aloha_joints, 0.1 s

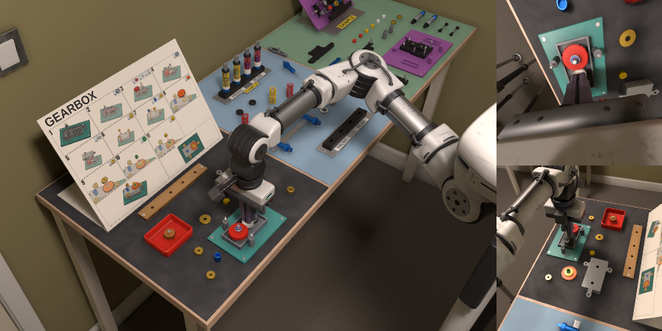R joints 9 106 -86 107 106 -89 -4, 569 341 51, 0 0 -100, 98 22 0, 4. Torso joints 513. Camera -7 815 952, 55 -45 -70, -64 -77 0
[0.158, 1.846, -1.507, 1.867, 1.850, -1.551, -0.074, 0.03, 0.513]

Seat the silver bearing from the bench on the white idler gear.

[0.154, 1.827, -1.531, 1.870, 1.831, -1.537, -0.072, 0.06, 0.512]
